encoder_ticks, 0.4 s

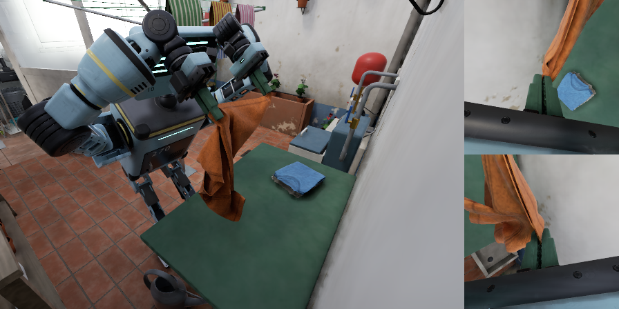R joints 159 27 -71 87 -97 99 -37, 568 -123 1227, 69 10 -72, 71 8 70, 3. L joints 163 22 -73 89 -99 108 -22, 536 110 1234, 71 8 -70, -70 -7 -71, 3. Torso joints 281. Base. Camera 890 -416 1409, -57 62 -55, 72 69 3
3858,2357,1236,3033,948,3172,1623,3,3905,2301,1215,3056,924,3276,1801,3,281,0,0,2048

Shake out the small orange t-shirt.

3865,2353,1233,3031,938,3174,1619,2,3905,2302,1215,3056,924,3276,1801,6,281,0,0,2048
